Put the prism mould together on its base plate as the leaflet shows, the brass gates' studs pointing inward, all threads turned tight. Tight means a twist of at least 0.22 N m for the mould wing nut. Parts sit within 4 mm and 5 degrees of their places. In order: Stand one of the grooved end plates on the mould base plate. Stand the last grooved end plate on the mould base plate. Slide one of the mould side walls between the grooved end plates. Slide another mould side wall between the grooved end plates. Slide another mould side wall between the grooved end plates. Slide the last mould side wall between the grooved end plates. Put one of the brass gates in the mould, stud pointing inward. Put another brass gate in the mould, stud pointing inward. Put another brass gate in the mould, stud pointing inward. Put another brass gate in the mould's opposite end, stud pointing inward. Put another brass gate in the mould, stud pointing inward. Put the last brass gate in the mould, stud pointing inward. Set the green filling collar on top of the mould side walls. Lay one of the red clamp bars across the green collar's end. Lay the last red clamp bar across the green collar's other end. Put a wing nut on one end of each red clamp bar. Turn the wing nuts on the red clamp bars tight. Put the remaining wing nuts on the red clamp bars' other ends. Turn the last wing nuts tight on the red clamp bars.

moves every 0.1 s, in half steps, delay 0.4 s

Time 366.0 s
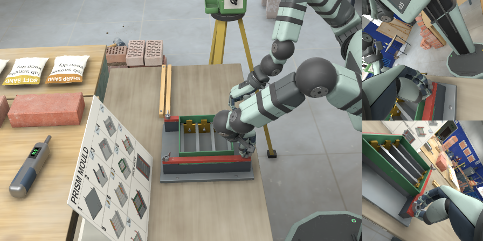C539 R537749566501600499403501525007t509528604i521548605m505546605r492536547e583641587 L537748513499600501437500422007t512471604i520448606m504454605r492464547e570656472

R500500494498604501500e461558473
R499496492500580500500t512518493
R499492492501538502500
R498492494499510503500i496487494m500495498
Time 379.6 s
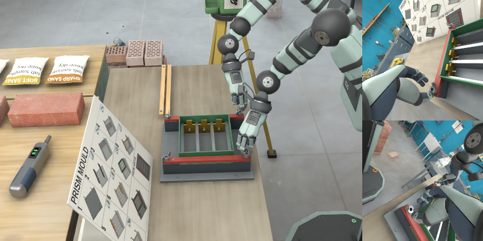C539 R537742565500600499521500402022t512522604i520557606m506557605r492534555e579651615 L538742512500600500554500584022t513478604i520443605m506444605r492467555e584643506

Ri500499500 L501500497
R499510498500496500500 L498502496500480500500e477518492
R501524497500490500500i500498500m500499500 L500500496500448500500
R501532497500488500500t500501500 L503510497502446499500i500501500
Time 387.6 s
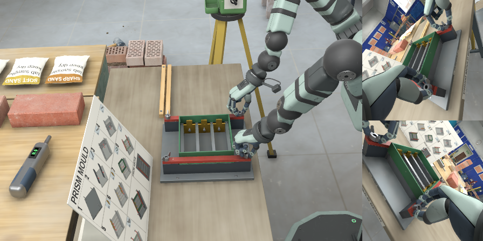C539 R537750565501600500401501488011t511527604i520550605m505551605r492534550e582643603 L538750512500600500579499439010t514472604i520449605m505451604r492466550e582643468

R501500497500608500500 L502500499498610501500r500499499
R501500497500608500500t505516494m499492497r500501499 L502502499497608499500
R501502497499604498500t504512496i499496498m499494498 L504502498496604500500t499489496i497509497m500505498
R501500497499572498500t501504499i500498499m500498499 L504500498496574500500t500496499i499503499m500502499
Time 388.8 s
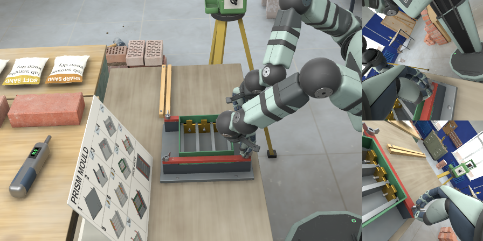C539 R536747565499600500477500597013t511527604i520551604m506553605r492535548e576653569 L537747512499600501446500416012t514472603i522445606m505448605r492465548e571654470

R503498503498394501500m500501501 L503496501502390499500t499503501
R502498504498396501500r500500502 L502496504500394500500i499500500m500498501r500500504e533472497
R502498504498398501500 L500496504500396500500
R500498504500400500500e515500615 L500498506502398499500
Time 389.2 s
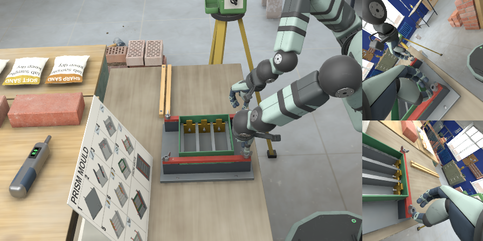C539 R537743564500600500428500569021t512523604i520556605m506556605r492534552e581645575 L538743511500600500502500400018t514475604i521443605m505446605r492466550e579648462

R500498504500402500500r500500501e524496585 L502498506502400499500r500500501e503474566
R499498503499402503500e520502570 L503500503502402499500e490488565
R500496500499406503500 L503500503502404499500e477504566
R500496500500404500500 L503500503502402499500e468514580
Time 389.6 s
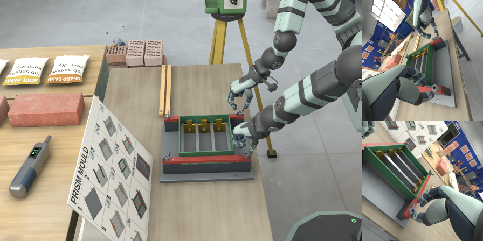C539 R537743564501600500400501501022t513522605i520556605m506556606r492533555e584640596 L538743511501600500571499430022t513478604i520443605m505443605r492467555e586642461

R499500503500398500500 L500500504499396498500e476514605
R499500503500394500500 L502500504499392498500
R501500502500392500500 L503502503499390498500
R504498498500392500500 L504502498501390497500
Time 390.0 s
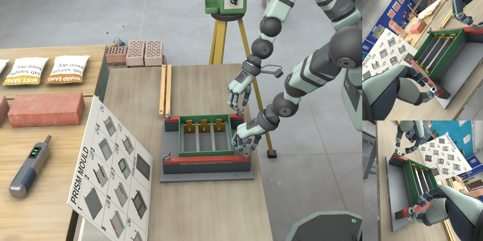C539 R537743564500600500418500443022t513522605i520556605m506556606r492533555e588641613 L538743512501600500599499485022t513478605i520443605m505443605r492467555e585638474

R504500494500394500500 L502502495501390497500
R502500495502412499500 L503500497500410500500
R503500497502452499500 L504500498500452500500
L504500498500486500500
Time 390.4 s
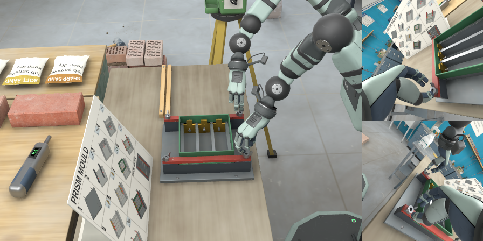C539 R537743565500600500490500401022t513522605i520556605m506556606r492533556e584648619 L538742512500600500575500566022t513478605i520443605m505443605r492467555e582641496

R506496500
hold
hold
R499516498500496500500t500501500 L499514498500498500500m500501500
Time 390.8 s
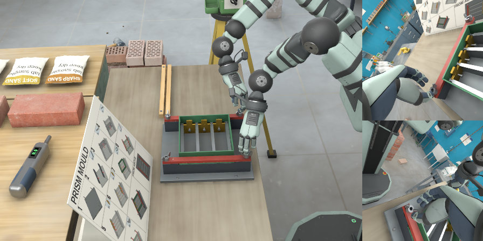C539 R536743565500600500539500408022t513522605i520556605m506556606r492533556e576653611 L537743512500600500533500595022t513478605i520443605m505443605r492467555e579648506

R501530497500492500500t500502500i500499500m499499500 L502528499t500499500i500501500m500502500
R501534497500490500500 L502534499500496500500t500496499m500502499
R502530499t500502500i500498500m500498500 L502530499500498500500t501491498i500504499m500504498r500499498
R504518498500512500500t500505500i500495500m500494500 L504518498500514500500t500498500i500502500m500503500r500500501
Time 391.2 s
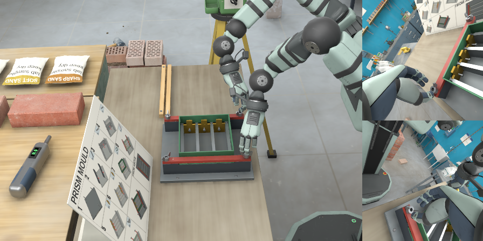C539 R537743565500600500539500408022t513522605i520556605m506556606r492533556e576652611 L538743512500600500532500595022t513478605i520443605m505443605r492467555e579648506

R504504498500530500500t500506500i500494500 L504506498501532502500t500502501i500504501m500504501r500500501
R504496498500538500500t500506500i500494500m500494500 L504498498501540502500t499504501i500503501m500498501
R502498499500544500500t500504499i499497499m500498499 L504498500500544500500i500505500
R502498499500568500500t502511496i499495498m500495497r500501498 L502500499500566500500t500496499i500502499m500503499
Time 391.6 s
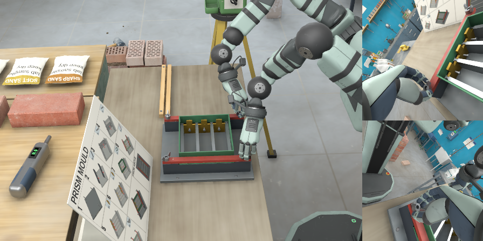C539 R536750565500600500543500410019t513524605i520555606m505555606r492533556e573656609 L538749512500600500531500595015t513473604i520446605m505446604r492466554e576652507

R500498500501592502500t504518493i498493497m499492495r500500497 L500500500501592502500t501488497i499506498m500507498r500500498e506472446
R502498499501604502500t504519492i499492497m499491495 L503498501501606502500t502482494i499508496m500510496
R501498497500604500500t504520493i498491497m499490496r500500498 L502496499501606502500t501486495i499508497m500507497r500500497
R501496497498600501500r500500498e515478489 L499496498501600502500t501486495i499509497m500508497
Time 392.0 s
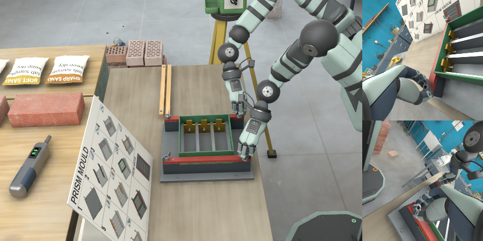C539 R537750565501600500520500402013t511526605i520551606m505551606r492533556e575655614 L538750512500600500554500584017t513477605i520448606m505446605r492466556e577649505

R500496496501592502500t504519493r500500498 L498496496499592503500r500500498e511490400
R500498496501588502500r500500498e497474441 L498496496499588503500t502485495m499508497r500500498e521488424
R500498496501588502500 L498496496499588503500r500500498e519492440
R500500496500588500500i499492497r500500498e484486407 L498496496499590503500e507506437
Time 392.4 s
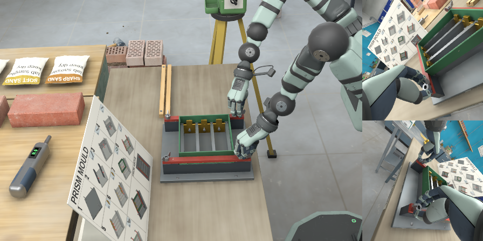C539 R537750565501600500442501418011t512527604i520551605m505550605r492534552e582650619 L538750512501600500598499518011t513472604i520449605m505449605r492466553e579644490

R500500496500590500500e472506416 L498496494501592502500t501484494r500500498
R500500496500592500500e474516409 L498498496500594500500
R500500496500600500500m500492496r500501498 L498498496498600501500
R500500496502604499500 L500498496498606501500t498485494m500504498r500499498
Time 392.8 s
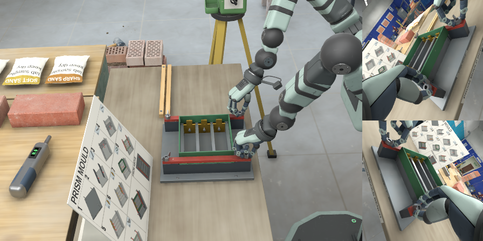C539 R537750565500600500407500463011t512527604i519551605m505550605r492534550e582644608 L538750512501600499593499462010t513473604i520450605m505451604r492466551e582642473

R500500496502606499500 L501500497498608501500
R500500496501608502500e482540425 L502500499498610501500t498486495i497511496
R500500496500608500500t506520493r500501500 L502500499497610499500
R500500496500604500500t505516495i499494498m500493497 L502500499496604500500t499490497i498509497m500505498r500499499
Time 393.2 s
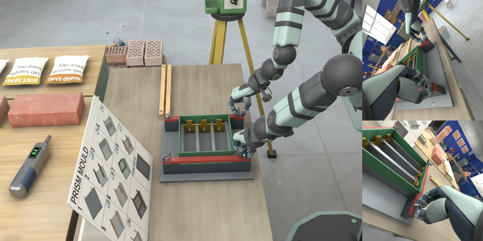C539 R537750565500600499407501538010t511527604i520550605m505549605r492534548e579645588 L538750512500600500538500408009t515472604i521448606m504452604r492466549e580647461

R500500496500574500500t502506499i500498500m500497499e489534461 L504500498497574499500t500496499i500504499m500502499r500499500
R502498495500540500500t500499500i500501500m500499500r500499500 L504498498497540499500t500500499i501500500m501500500r500500501
R502488495499504498500m500500499r500499500 L503488497497504499500t500500499i501499500m500499500r500501501
R503476497499478498500t501499500i500501500m500500499 L503474497497478499500t500501500i500499500m500499500r500501500
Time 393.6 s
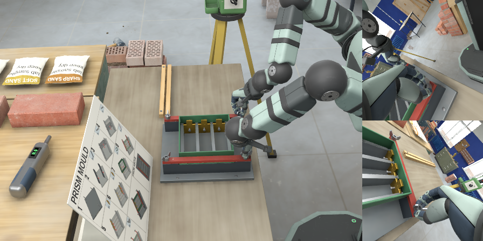C539 R537750565500600500461500592010t510528604i520550605m505550605r492535547e576652572 L538750512500600501461501408009t514471603i520448606m504451604r492465548e573654466

R504466498500464500500t501499500i500501500 L506464498499464498500t500501500m500499499
R506464498500458500500t501497500i500503500m500501500 L506464498499458498500t500503500i500498499m500498499
R503476501499436498500t501495500i500505500m500505500r500499503 L504476498499436498500t500503500i500497499m500496500r500500501
R501492502500412500500t502496500r500499505 L501490502499410498500t499504501m500496501r500501504
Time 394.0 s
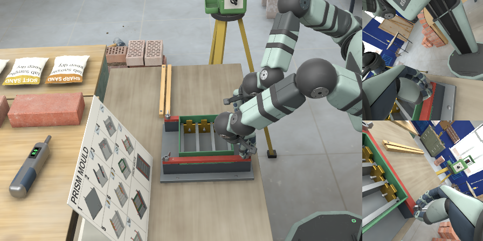C539 R536749565500600500481500598013t510526604i520551605m505553606r492535547e575655568 L537748512500600501443500418012t514472603i521445606m504449605r492465548e570656472

R502498504500398500500m500503500 L501496502500394500500i499499500m501496501r500501505
R503498503500394500500r500500505 L501496502500392500500r500501505
R502498504498396501500 L502496504500394500500t499501500r500500504
R502498504498398501500 L502498504502396499500t499501500
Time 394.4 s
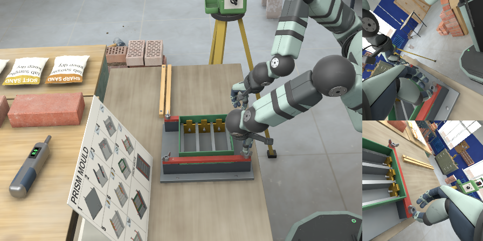C539 R536743564500600500444500583019t511523604i520555605m505555605r492534549e580647572 L538743511500600500480500402017t514475603i521444605m504447604r492466548e576650465

R500498504500400500500r500500501e512502618 L500498504502400499500
R500500504500402500500r500500501e521498593 L500498506500402500500e510470572
R499498503500404500500e521502572 L502498506500402500500e498484570
R500496500498402501500 L503500503502400499500e485500569
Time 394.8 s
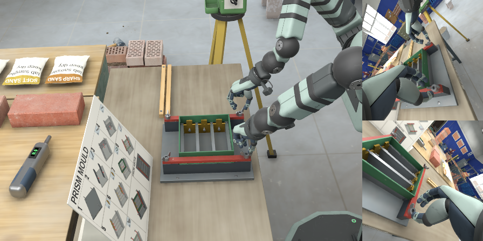C539 R537743564500600500402500520022t512522604i520556605m505557605r492534554e584640589 L538743512501600500555499417021t513477604i520443605m505444605r492467554e585643461

R500496500498402501500 L503500501502402499500e480508584
R499498503500400500500 L502500504502400499500
R501500502500398500500 L502502504501396497500
R503500501500394500500 L503502501499392498500
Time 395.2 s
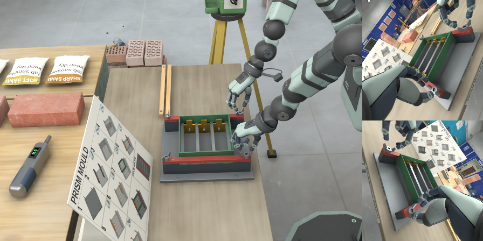C539 R537743565501600500409501459022t512522604i520556605m505557605r492534555e588640609 L538743512501600499594499466022t513478604i520443605m505443605r492466555e588637474

R502498499500392500500 L504500498499390498500
R501500497500392500500 L503500497499390498500
R502500495500410500500 L501500497500408500500
R503500497500448500500 L502502499500448500500
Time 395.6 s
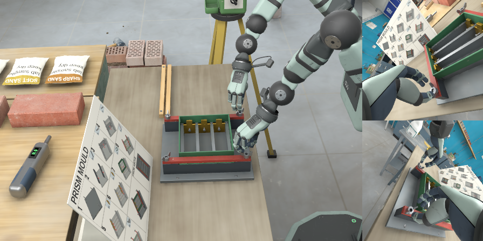C539 R537743565500600500468500405022t512522604i520556605m505557605r492534555e585647620 L538743512501600500588499547022t513478604i520443605m505443605r492466555e586638494

hold
hold
hold
hold
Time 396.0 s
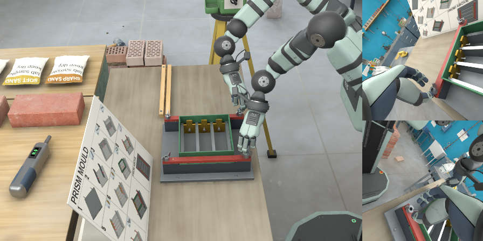C539 R536743565500600500537500407022t512522604i520556605m505557605r492534555e577653613 L537743512500600500536500593022t513478604i520443605m505443605r492466555e582645508

R498514496500498500500t500501500 L500514496500498500500e483514496
R500528496t500502500i500499500m500498500 L500528496500494500500t500497500i500501500m500501500e472526494
R501536497502496499500t501504499m500498499 L501536497502492499500t500499500e469532498
R502530499t500501500m500499500 L502532499t500497500i500501500e473528498
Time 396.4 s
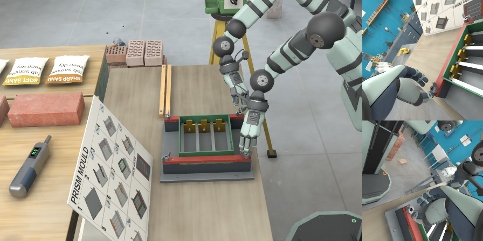C539 R537743565500600500539500408022t512522604i520556605m505557605r492534555e576653612 L538743512500600500534500594022t513478604i520443605m505443605r492466555e582646509

R504518498501514502500t500503500i500496500m500496500 L504518498501512502500t501492498i500504499m500504499r500500499e487514495
R504504498501532502500t500503500i500495500 L504504498499530503500t500498500i500502500m500503500r500500501e501496491
R504496500500538500500t500504500m500495500 L506498500500538500500t500502500i500504500m500504500
R504496498498544501500t500504500i500500499m500495500 L504498498500544500500i500499501m500504501
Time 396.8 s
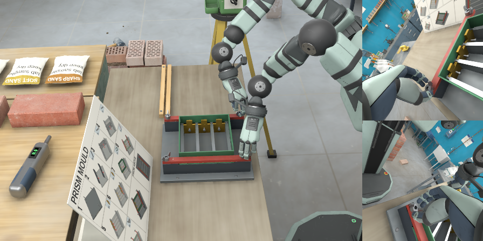C539 R536748565500600500541500409020t512524604i520556605m505555605r492534555e573656610 L538748512501600500531500595020t513476604i520444605m505444605r492466555e577650508

R502500499500566500500t501505499i499497499m500497499r500500499 L500498500501568502500m500504501
R500500500500590500500t502512496i499494498m499494497r500500498 L501498502501592502500t500499500i500504499m500501500
R500498500500602500500t503518493i499492497m499492495r500500497 L502498504501606502500t501491498i500509498m500503498r500500498
R501498497500604500500i499493498 L500498504501608502500t501484495i500514496m499505496e499482401
